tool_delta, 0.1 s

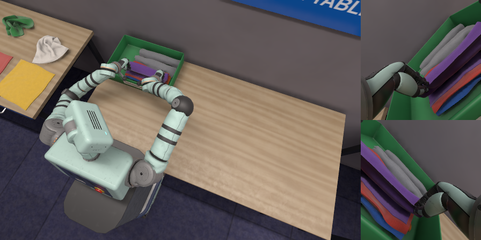R -119 1041 642, 8 97 21, 36 -23 91, 0, tips 10 30 105, 15 40 104, 3 43 105. L -317 1039 719, 8 97 22, -35 23 -91, 0, tips 12 -32 104, 20 -39 104, 4 -43 104. Base. Camera 1122, 0 94 34, 100 0 0

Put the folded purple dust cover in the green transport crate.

R499488510500500500500t505519493i502490496m501495497 L500512510500500500500t503483493i496510495m500503498 B500500500
